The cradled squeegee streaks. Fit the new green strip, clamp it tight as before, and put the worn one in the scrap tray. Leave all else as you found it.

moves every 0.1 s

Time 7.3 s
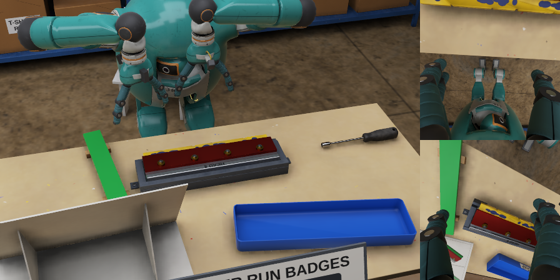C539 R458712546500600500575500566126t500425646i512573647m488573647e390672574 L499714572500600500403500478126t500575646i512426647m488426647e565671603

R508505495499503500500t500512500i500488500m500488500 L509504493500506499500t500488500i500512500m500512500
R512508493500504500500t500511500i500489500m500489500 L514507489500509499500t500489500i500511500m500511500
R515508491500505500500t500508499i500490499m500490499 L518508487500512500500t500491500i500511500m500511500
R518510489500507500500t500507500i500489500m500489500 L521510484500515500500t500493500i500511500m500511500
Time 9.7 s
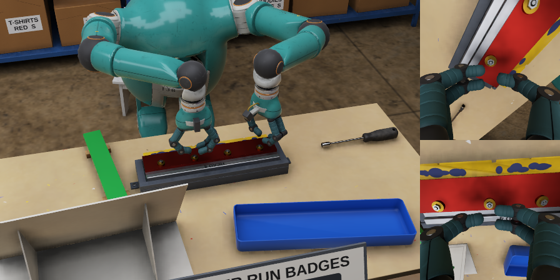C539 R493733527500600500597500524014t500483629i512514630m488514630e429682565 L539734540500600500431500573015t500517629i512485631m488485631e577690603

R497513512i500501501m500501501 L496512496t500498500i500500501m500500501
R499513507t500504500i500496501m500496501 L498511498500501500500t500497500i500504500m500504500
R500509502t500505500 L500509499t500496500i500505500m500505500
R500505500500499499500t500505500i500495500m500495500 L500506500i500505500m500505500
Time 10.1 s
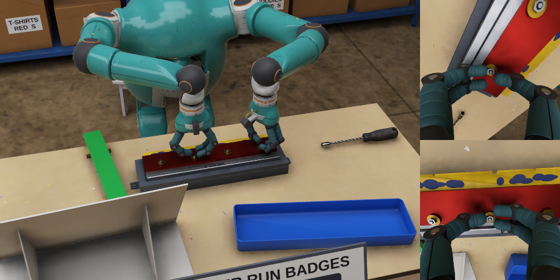C539 R493738530500600500597500524007t500487630i512512631m488512631e426684564 L538738539500600500432500574007t500513629i512489631m488489631e576693602

R500503500t500504500i500494500m500494500 L500503500500499500500t500496500i500505500m500505500
R500501500500498500500t500503500i500494500m500494500 L500500500500498500500t500496500i500505500m500505500
Rt500499500i500494500m500499500 L499500500500498500500t500501500i500501500m500502500
R499501500500496500500t500504496i500497497m500495496 L500501500500495500500t500496497i500505497m500503498
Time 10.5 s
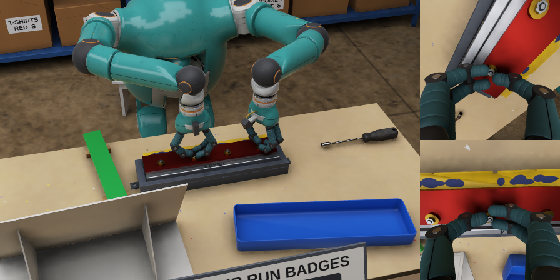C539 R493738530500600499596500527002t500488630i512505631m488509632e426684564 L538739539500600500430500571003t500512630i512491631m488493631e576693602

R499501499500485500500t500510493i500495495m500492494 L499501501500485500500t500491493i500509494m500506495
R498500499500472500500t500514490i500493493m500488492 L498500501500473500500t500487492i500511493m500509494e501496501
R498500499500460500500t500513491i500494496m500488493 L498500501500460500500t500488492m500506496
R498500499499451500500t500513491i500495498m500486492 L498500500500451500500t500487492i500514493m500505498
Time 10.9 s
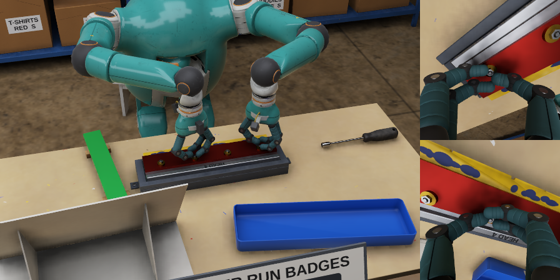C539 R492738529500600500573500568000t500490629i512500626m488511631e425685564 L537739540500600500405500531000t500511629i512490631m488500626e577692602

R499500498499447500500t500510494i500499501m500488494 L498500500500447500500i500515492
R499500498499445500500t500511493i500499500m500487494 L498500499500446500500t500487491m500504499
R500500498499445500500t500512492i500498499m500486493 L498501499500445500500t500486491i500516491
R500501498499446500500t500513491i500497498m500485492 L498501498500445499500e497495500
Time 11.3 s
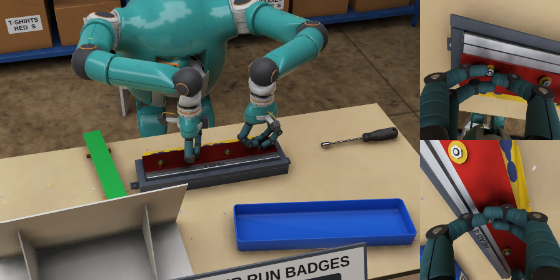C539 R491738528501600500510500599000t500490630i512500627m488510632e425687563 L536739540499600500408499461000t500510630i512490632m488501627e576691602

R501501498499446500500t500514490m500485491 L498501498500446499500
R502501498499445500500t500515490i500496498m500484491e504500500 L499501498500445500500
R502501499499445500500 L500501498500445500500
R502501499499445500500 L500501497500446500500
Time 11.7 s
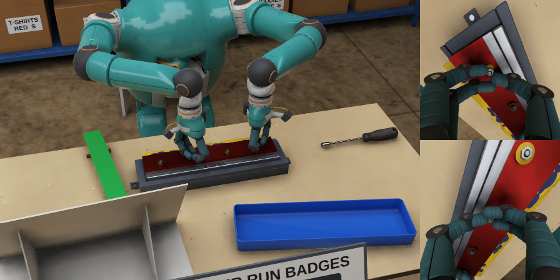C539 R492738527501600500427501568000t500490630i512499627m488510632e426688563 L535739538500600500475500403000t500510630i512489632m488501627e575690601

R503501499499445501500 L500501497500446500500e498494501
R503501500499446501500 L501501497500445500500
R503501501499446500500 L501501498500445500500
R503502501499445500500 L502501498500446500500i500518490m500505497
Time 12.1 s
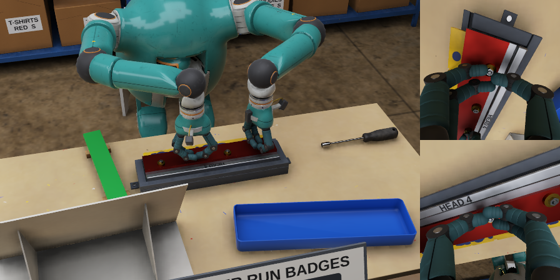C539 R493738526500600500400500493000t500490630i512499627m488510632e428690563 L535738537500600500554500416000t500510630i512489632m488501627e573688601

R503502502499445500500 L502501498500446500500
R502502502500446500500 L502501499500446500500
R502502502500446500500 L502501499500446500500
R501502503499447500500 L503502499500447500500
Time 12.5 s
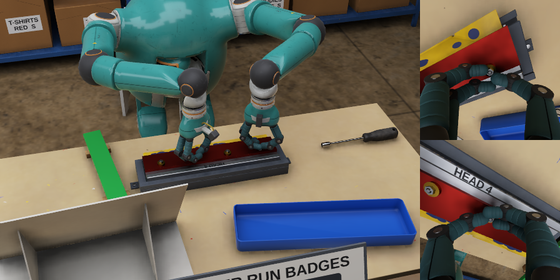C539 R494738527500600500437500423000t500490630i512499627m488511632e429691563 L536738537499600500598501482000t500510630i512489632m488502627e573687602

R501502503499455500500 L502502500500455499500
R500502502500466500500t500511492i500497498m500487493 L502502500500466499500t500489493i500514493m500503498
R500502501500480500500t500504498i500499499m500495498 L501501500500481500500t500496498i500505498m500501499
R499502500500492500500t500499500i500501500m500501500 L500501500500492500500t500501500i500499500m500499500
